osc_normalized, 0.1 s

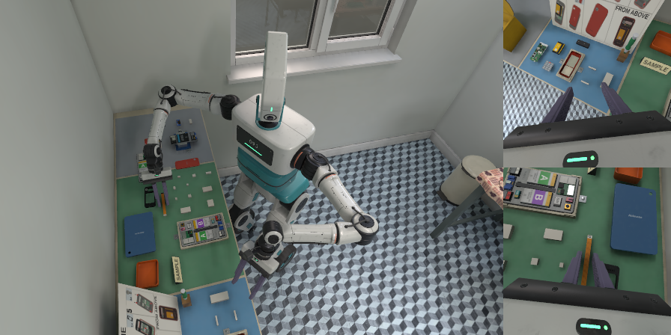R 486 -237 846, 24 42 -88, 87 -50 0, 26. L 530 337 983, 50 4 -86, 7 -100 0, 70. Base. Camera 824 588 2122, -48 -42 -77, -70 71 5

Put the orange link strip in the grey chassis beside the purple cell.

[0.000, 0.000, 0.000, 0.000, 0.000, 0.000, 0.86, 0.000, 0.000, 0.000, 0.000, 0.000, 0.000, -0.09, 0.000, 0.000, 0.000]
